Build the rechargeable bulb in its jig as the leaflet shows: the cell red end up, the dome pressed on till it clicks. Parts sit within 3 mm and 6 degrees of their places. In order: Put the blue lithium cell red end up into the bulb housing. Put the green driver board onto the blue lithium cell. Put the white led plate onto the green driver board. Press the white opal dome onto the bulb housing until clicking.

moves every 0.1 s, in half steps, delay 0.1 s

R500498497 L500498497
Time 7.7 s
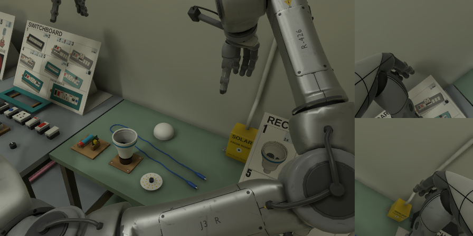C537 R539576395500600500552500585104t509490633i525612635m507613635r489613631e554569304 L412570478500600500448500415104t509510633i525388635m506387635r489387631e328571438

B498496502
B494487506
B489475512
B484464518
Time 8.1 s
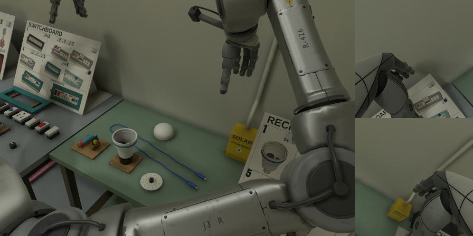C537 R540576395500600499551501586104t509490633i525612635m507613635r489613631e555569303 L412571476500600499449500414104t509510633i525388635m506387635r489387631e329571436

B480455522
B478448525
B476444527
R500500500 L500500500 B476444527
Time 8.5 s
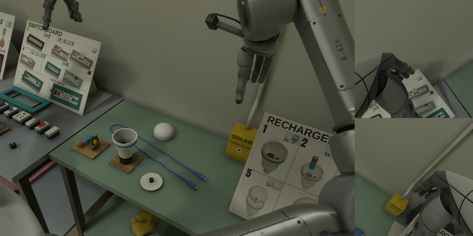C537 R547576384500600500545500589104t509490633i525612635m507613635r489613631e567569295 L414570456500600500455500411104t509510633i525388635m506387635r489387631e332571414

B477446526
B479451524
B482460520
B487471514
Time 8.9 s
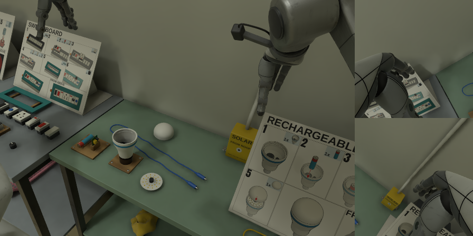C537 R556576375500600500538500592104t509490633i525612635m507613635r489613631e582569288 L417570437500600500462500408104t509510633i525388635m506387635r489387631e339571388

B493483508
hold
hold
hold
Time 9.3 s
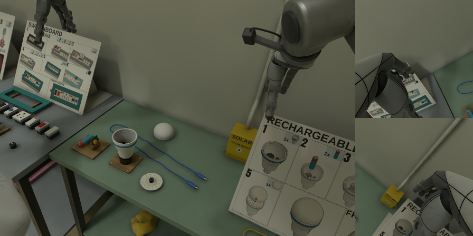C537 R558576373500600500536500593104t509490633i525612635m507613635r489613631e588569286 L418570432500600500464500407104t509510633i525388635m506387635r489387631e342571378

hold
hold
hold
hold
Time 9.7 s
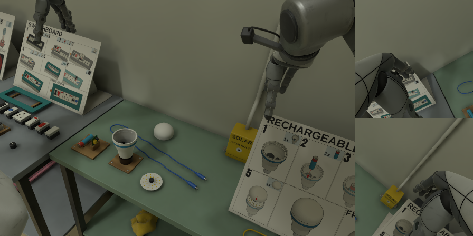C537 R557576373500600500536500593104t509490633i525612635m507613635r489613631e588569286 L418570432500600500464500407104t509510633i525388635m506387635r489387631e342571378

hold
hold
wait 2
Ri498500500m499486499r500495501
Ri495500500m498458489r499471498
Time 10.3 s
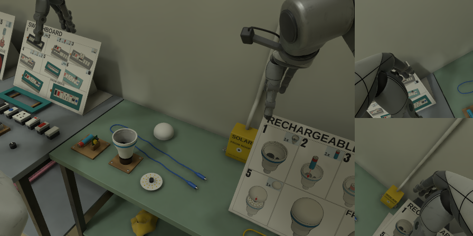C537 R557576373500600500536500593104t509490633i525612635m507613635r489613631e588569286 L418570432500600500464500407104t509510633i525388635m506387635r489387631e342571378

Ri493500500m500441463r499437474
Ri494500499m501455449r500440447
Rm502481461r505469450
Rm501496483r501494472
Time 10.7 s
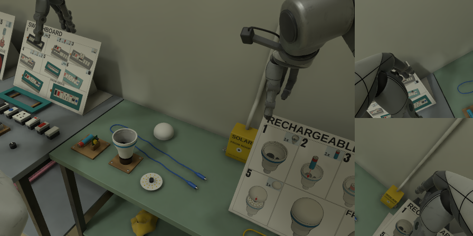C537 R557576373500600500536500593074t509490633i518611635m506551598r488549603e588569286 L418570432500600500464500407104t509510633i525388635m506387635r489387631e342571378

Rm500499495r500499492
Rr500500494
R491502499501498498500t501505501i499500500r500501496
R469510503502492494500t501508501i499497500
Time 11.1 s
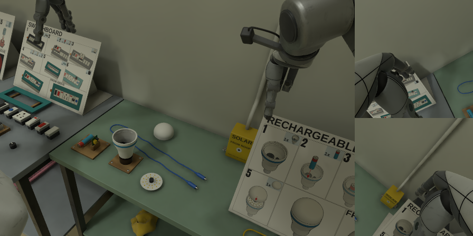C537 R557576373500600500536500593071t509490633i517608636m506547580r489543574e588569286 L418570432500600500464500407104t509510633i525388635m506387635r489387631e342571378

R443518508504486488500t502510501i500494500
R418528516507480483500t502510500i501491500
R401534518509474480500t501509500i500491500
R396536519508472479500t502509500i500491500
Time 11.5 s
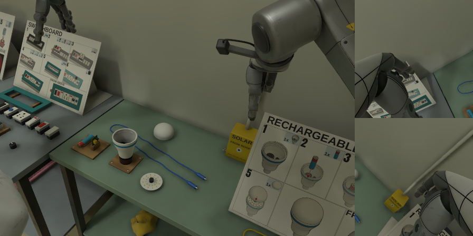C537 R547580376508600503527495596055t511502634i516600636m506547580r489544571e587569291 L418570432500600500464500407104t509510633i525388635m506387635r489387631e342571378

R394536518508472479500t502509500i500491500
R395536517509474480500t501509500i500491500
R396538515509474480500t502509500i500491500
R398538516509472480500t502509500i500490499
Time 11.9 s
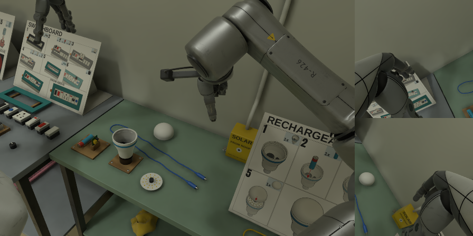C537 R524589381523596512505486599038t512513634i516588636m506547580r489544571e581568304 L418570432500600500464500407104t509510633i525388635m506387635r489387631e342571378

R397538518509472480500t501508500i500490499
R398538516509472480500t501507500i500494500
R398538516511472478500t501508500i500496500
R398538516511474478500t501503500i500495500
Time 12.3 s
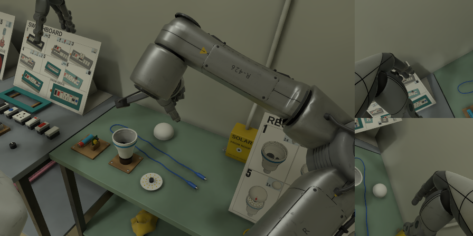C537 R503597386535590524482481597022t514523634i516577635m506547580r489544571e570566319 L418570432500600500464500407104t509510633i525388635m506387635r489387631e342571378

R398538516509474480500t501504500i500495500
R399538515508472479500t500507498i500492498r500500499
R401538516508472479500t500501500i500499500r500499500
R401538516509472480500t500502500i500497500r500499500
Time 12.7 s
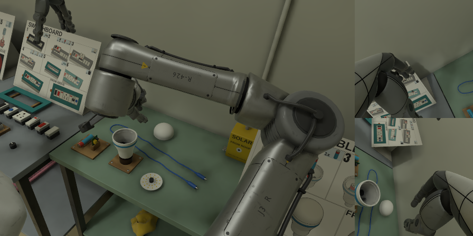C537 R483604390543583536463480591015t515529634i517572636m506547580r489544571e554565334 L417570432500600500464500407104t509510633i525388635m506387635r489387631e342571378

R401538516509472480500t500510498i501489498m500500498r500500498
R401538516509472480500t500499500i500501500m500500501r500501500
R402538517509472480500i499505501
R402538517509472480500e419520536
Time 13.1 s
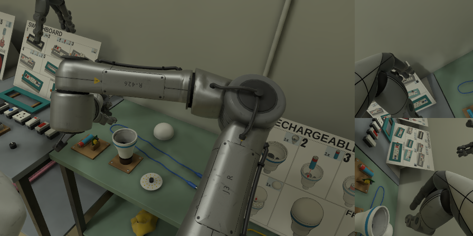C537 R461613395547573550442483580003t516536633i517564634m506547579r489543570e535566344 L417570432500600500464500407104t509510633i525388635m506387635r489387631e342571379

R402542517509472480500
R408550516509472480500
R419560514509474480500
R433576512509476484500e431520515
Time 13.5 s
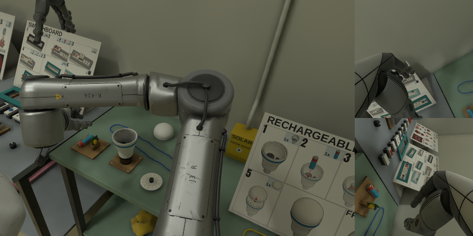C537 R437623401546560565423491563013t515530634i516571636m506547581r489544571e516569351 L417570432500600500464500407104t509510633i525388635m506387635r489387631e342571379

R450588509506480487500e438524512
R467596506505484489500
R479592505504486491500
R489572502503490495500
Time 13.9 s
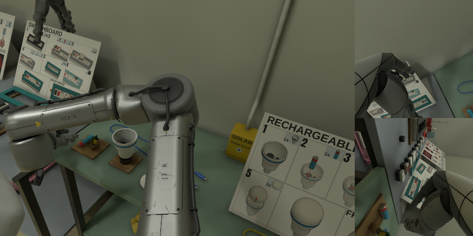C537 R425642403543551575414498551013t515530634i516571636m506547581r489544571e502575354 L417570432500600500464500407104t509510633i525388635m506387635r489387631e342571379

R496544499502494497500
R498518499
hold
hold
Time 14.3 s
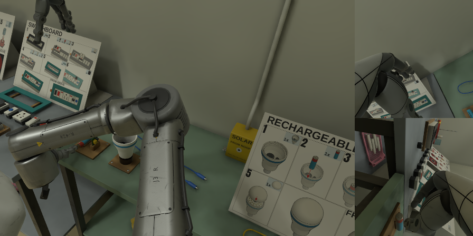C537 R423653404541548578411500546013t515530634i516571636m506547581r489544571e498581356 L417570432500600500464500407104t509510633i525388635m506387635r489387631e342571379

hold
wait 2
R502496497
R503496495
hold
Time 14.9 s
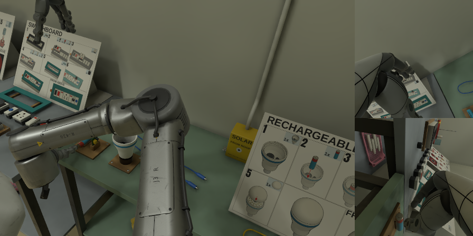C537 R423653404541548578411500546013t515530634i516571636m506547581r489544571e499581356 L417570432500600500464500407104t509510633i525388635m506387635r489387631e342571379

hold
R505506511
R511516522
R514522529e515524506
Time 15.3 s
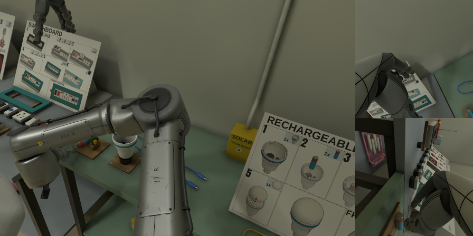C537 R423653405541548578411500547013t515530634i516571636m506547581r489544571e499581356 L417570432500600500464500407104t509510633i525388635m506387635r489387631e342571379

R516522529t500501501i500498500e515526506
R514518525t501505501i500494500e514522505
R512514518t501505500e508514503
R506506509t501506500i500494500e502506501
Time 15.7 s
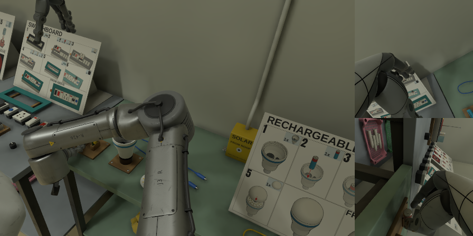C537 R426658412541548577412500547010t515531635i517569636m506547581r489544571e502586357 L417570432500600500464500407104t509510633i525388635m506387635r489387631e342571379

Rt501506500i501494500e502506501
Rt500507498i501493498m500500499
Rt502518494i503482493m500500497r500500497
Rt503528488i505472487m500500496
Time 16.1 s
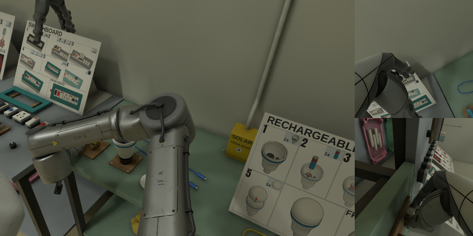C537 R427659413541548578411500546005t516535635i517565637m506547581r489544571e502586357 L417570432500600500464500407104t509510633i525388635m506387635r489387631e342571379

Rt503531487i506471486r500500497
Rt502523491i504478490m500500497r500500497
Rt501514495i502485494m500500497r500500497
R502496497t501513496i502486495m500500497r500500497
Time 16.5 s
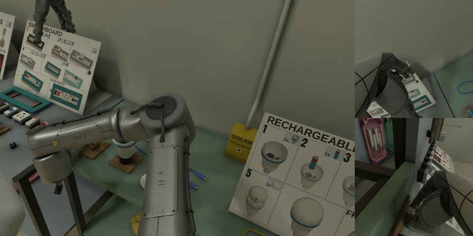C537 R427659413541548578411500546003t516536634i517564636m507547576r489544567e502586357 L417570432500600500464500407104t509510633i525388635m506387635r489387631e342571379

R502480497498502503500t501513496m500500497r500501497
R504464498497506508500t501514496m500500497r500501497
R507458497496512517500t501514495i502487495m500500497r500501497
R510458497492518521500t501514495m500500497
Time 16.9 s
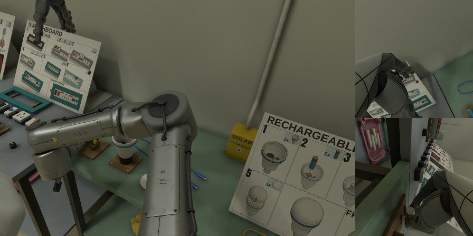C537 R427655413541550576412498548004t516535634i517564635m507547573r489545563e504584357 L417570432500600500464500407104t509510633i525388635m506387635r489387631e342571379

R511458498492520526500t501514496m500500497r500501498
R513458499490522527500t501514496m500501497
R513460499490522527500t501514496r500501499
R511460498490522527500t501514496m500501499
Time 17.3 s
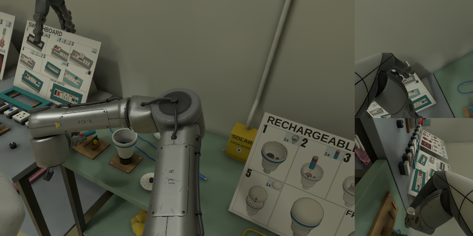C537 R429647412541563566422486561004t516535634i517564635m507548569r489546560e509582356 L417570432500600500464500407104t509510633i525388635m506387635r489387631e342571379

R512460496490522527500t501514496e524510500
R514460498490520527500t501514496
R516460499490520527500t501514496
R514460498490522527500t501514496i502487496
